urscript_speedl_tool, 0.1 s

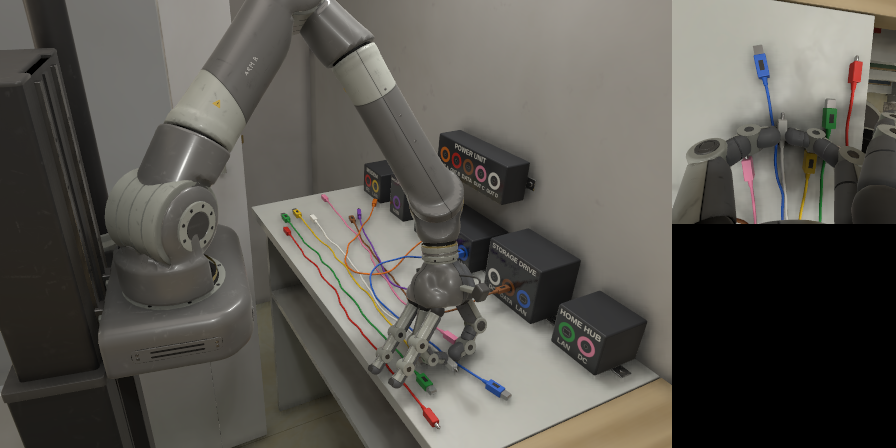R 190 636 700, 10 94 -34, -89 -6 -45, 5, tips 0 -17 158, 30 121 161, 0 11 160, -30 125 157. Camera 648, 0 47 88, 100 0 0

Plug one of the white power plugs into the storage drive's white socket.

speedl(in_tool([0.023, 0.013, -0.010, -0.03, -0.01, 0.08]), a=5)
rq_move(255)
set_thumb([0.000, 0.000, 0.000])
set_index([0.000, 0.000, 0.000])
set_middle([0.000, 0.000, 0.000])
set_ring([0.000, 0.000, 0.000])
